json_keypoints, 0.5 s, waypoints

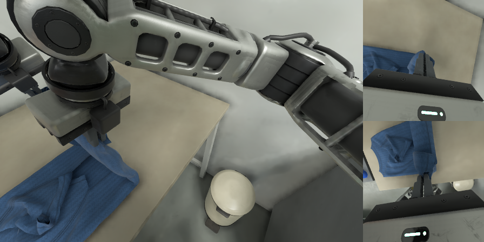R 291 157 687, 8 30 -95, 83 -54 -10, 4. L 429 361 689, 40 35 -85, 80 -58 14, 3. Base. Head 0 48. Camera 119 0 923, 67 0 -74, 0 -100 0
{"right": {"points": [281.1, 121.4, 801.5, 280.5, 163.9, 688.7, 300.8, 150.8, 686.2]}, "left": {"points": [380.7, 319.3, 791.0, 438.2, 354.2, 691.0, 419.8, 367.6, 687.7]}, "base": [0.0, 0.0, 0.000], "head": [0.000, 0.839]}

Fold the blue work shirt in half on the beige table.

{"right": {"points": [288.6, 101.8, 801.6, 290.1, 144.9, 688.8, 310.8, 129.6, 686.2]}, "left": {"points": [404.3, 288.9, 791.2, 460.9, 324.5, 691.0, 444.9, 336.2, 688.2]}, "base": [0.0, 0.0, 0.069]}
